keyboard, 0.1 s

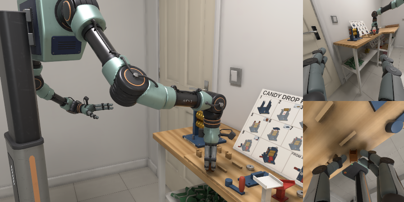R 211 451 881, 0 100 1, -24 1 -97, 32, tips 0 -25 146, 12 24 147, -12 24 147. L -288 408 1464, 90 2 -43, -42 19 -89, 126, tips 0 75 145, 12 -74 147, -12 -74 147. Base. Camera 1339, 0 23 97, 100 2 0

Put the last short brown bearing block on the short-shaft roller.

R> x11
